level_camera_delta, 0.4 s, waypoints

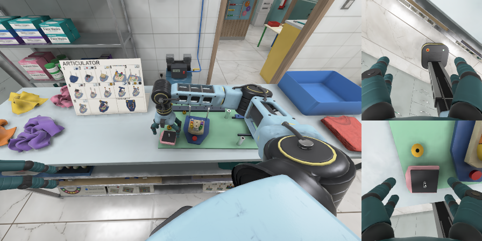R -63 489 349, 0 100 0, 99 0 -15, 91, tips 19 -54 131, 19 54 131, -19 53 131, -19 -54 131. L -344 298 52, 0 100 0, 84 0 55, 112, tips 19 66 131, 19 -66 131, -19 -66 131, -19 66 131. Base. Head -33 50. Camera 573, 0 76 65, 100 0 0

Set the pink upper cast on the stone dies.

R500545499500500500499t500500500i500501500m500500500r500500500 L500500500
